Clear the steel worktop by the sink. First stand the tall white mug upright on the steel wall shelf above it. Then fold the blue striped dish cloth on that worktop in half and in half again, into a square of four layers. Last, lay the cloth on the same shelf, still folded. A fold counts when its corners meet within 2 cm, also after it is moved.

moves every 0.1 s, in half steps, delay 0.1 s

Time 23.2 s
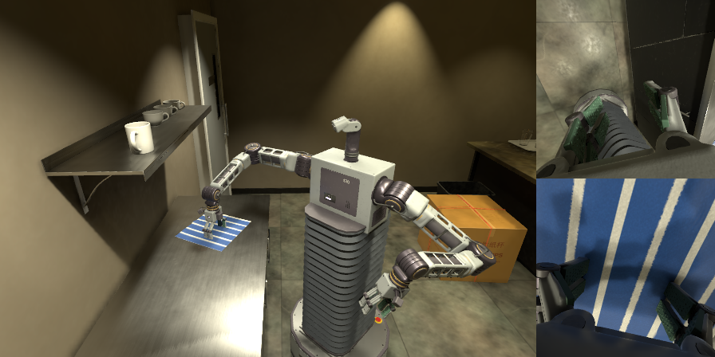C524 R426736597500600501545499589111e477654681 L589719448461592510408463487069e696698487

R523502442498504501500e474484459 L499498502
R526502437e473486454 L485494512499496498500
R526502437498502501500e475486453 L468492525501492496497
R524502444 L452488536501488496500
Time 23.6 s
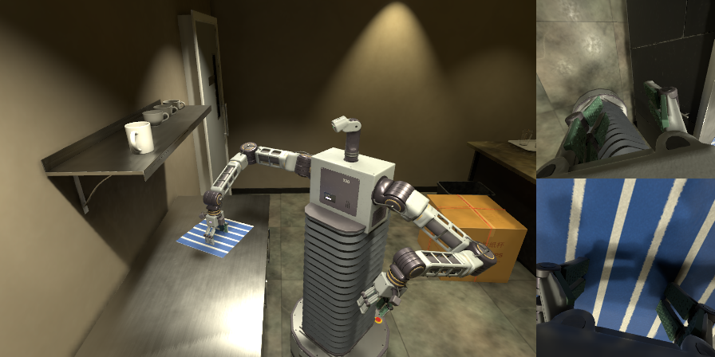C524 R429736586500600501546499589110e472651673 L588719449462592509408463485069e696697486

R520502451498502501500 L443488541503486495500
R518502460498504501500 L445488540503486495500
R514502469 L459490532501488496500
R512502476 L470490525501492498500
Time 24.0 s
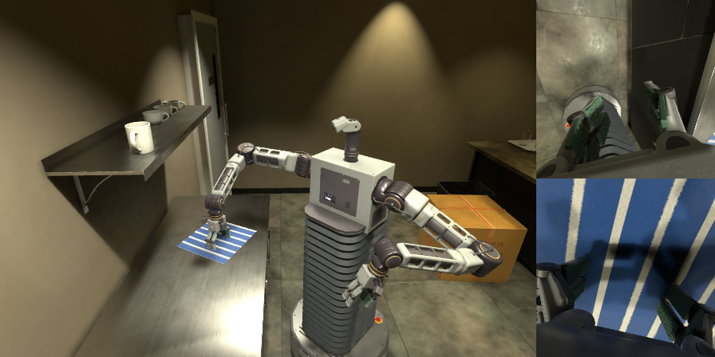C524 R434736574500600501548499588110e468648665 L575716458466594506408468475066e691688475

R511502480 L474492519501494498500e480464466
R509502481 L476494519501492498497e478482473
R509502481 L476494519501492498500e468516482
R509502479498502499500 L472492520501494498500e455544485
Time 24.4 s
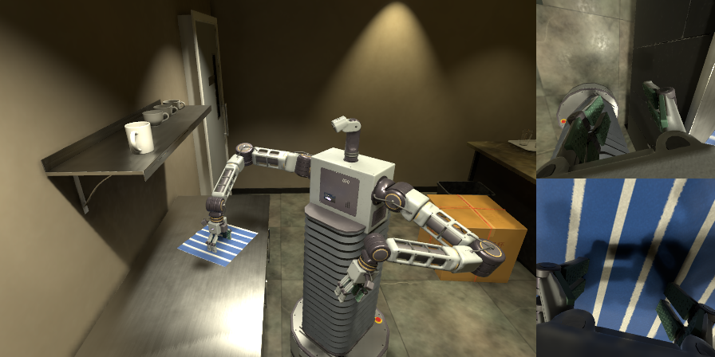C524 R435736569500600501548499588110e466648661 L569715462468595505409471470063e687681467

R512502474 L465490524501492498500e439562488
R512502470498502501500 L457490531501488496500e425564485
R514502467 L453490534501488496500e419552483
R515502465498502501500 L448490537500488494500e412544483
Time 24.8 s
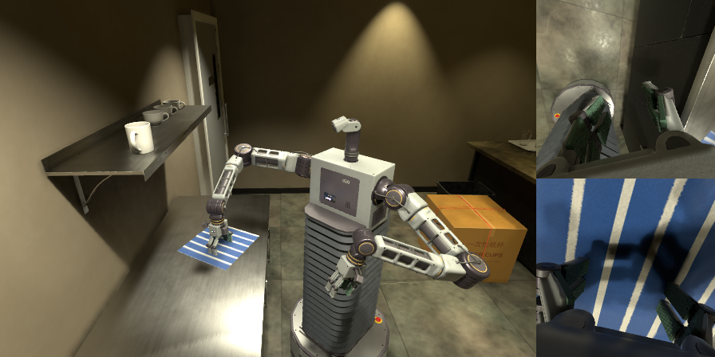C524 R437736564500600501549499587110e465647656 L562714467470595504411474464063e674692465

R519502457498502501500 L441488543500486494497e394544485
R520502453498502501500 L432484548500484494496e383542489
R523502446498502501500 L426486554502482491500e372536494
R523502442498504501500 L420484557504480491500e363526500
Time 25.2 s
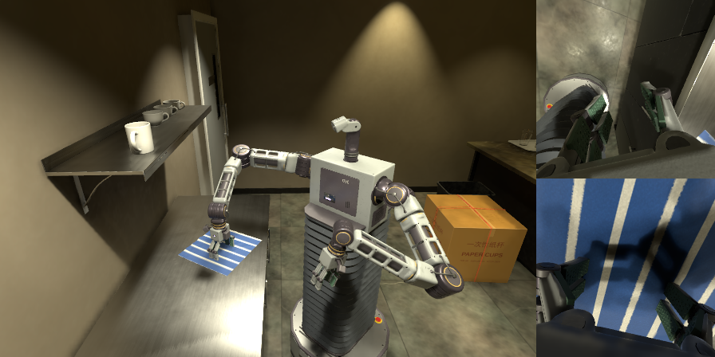C524 R440736555500600501550499586110e463646648 L549712476475597501414478454059e652701462

R525502439 L416484558502478491500e363516508
R525500439498502501500 L413484561502478491497e365504514
R523500446498502501500 L413482561502480491500e374480510
R518500460 L413482561504480491500e385462504
